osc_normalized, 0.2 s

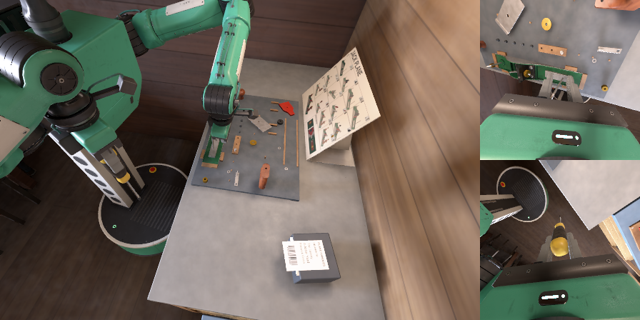R 375 -257 335, 0 1 -100, 94 -35 -1, 28. L 507 60 138, -3 29 -96, 10 -95 -29, 28. Base. Camera 694 -435 716, -15 57 -81, 95 31 4

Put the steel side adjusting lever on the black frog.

[0.000, 0.000, 0.000, 0.000, 0.000, 0.000, 1.00, 0.108, -0.148, -0.003, -0.061, -0.120, 0.489, 0.50, 0.000, 0.000, 0.000]
